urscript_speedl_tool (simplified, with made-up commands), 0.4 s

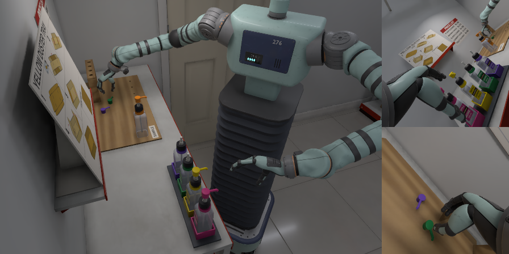R -412 789 1201, 0 100 0, -93 0 -38, 31, tips 13 18 105, 18 61 106, 3 61 106. L 176 653 543, -54 84 6, 82 54 -16, 81, tips 13 10 103, 18 -85 105, 4 -89 105. Base. Camera 879, 1 65 76, 100 -1 0

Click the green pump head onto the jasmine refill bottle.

right: speedl(in_tool([-0.012, -0.002, 0.012, 0.01, 0.01, 0.13]), a=5)
right: rq_move(158)
right: set_thumb([0.000, 0.000, 0.000])
right: set_index([0.000, 0.000, 0.000])
right: set_middle([0.000, 0.000, 0.000])
left: speedl(in_tool([0.001, -0.001, 0.000, 0.00, 0.00, 0.00]), a=5)
left: rq_move(0)
left: set_thumb([0.000, 0.000, 0.000])
left: set_index([0.000, 0.000, 0.000])
left: set_middle([0.000, 0.000, 0.000])
set_base([0.000, 0.000, 0.000])
